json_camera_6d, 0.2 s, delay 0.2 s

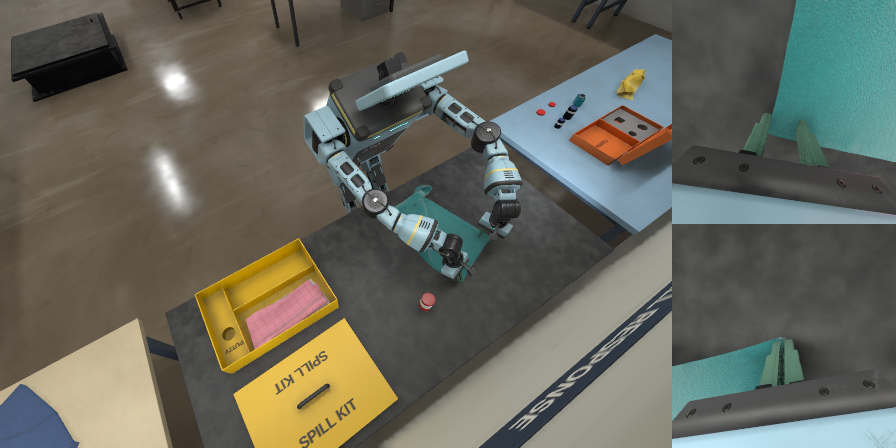R 487 220 1196, 39 67 63, -66 68 -32, 4. L 642 56 1288, 5 53 85, -75 -53 38, 36. Base. Camera 1973, -6 -53 -85
{"right": {"position": [0.487, 0.220, 1.196], "rotation": [0.646, 0.291, -0.706, -0.657, 0.682, -0.320], "gripper": 0.004}, "left": {"position": [0.642, 0.056, 1.288], "rotation": [-0.654, 0.659, -0.372, -0.755, -0.535, 0.380], "gripper": 0.036}, "base": [0.000, 0.000, 0.000]}

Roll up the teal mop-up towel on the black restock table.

{"right": {"position": [0.487, 0.223, 1.201], "rotation": [0.648, 0.295, -0.702, -0.659, 0.679, -0.322], "gripper": 0.005}, "left": {"position": [0.644, 0.060, 1.294], "rotation": [-0.654, 0.659, -0.373, -0.755, -0.533, 0.382], "gripper": 0.036}, "base": [0.000, 0.000, 0.000]}
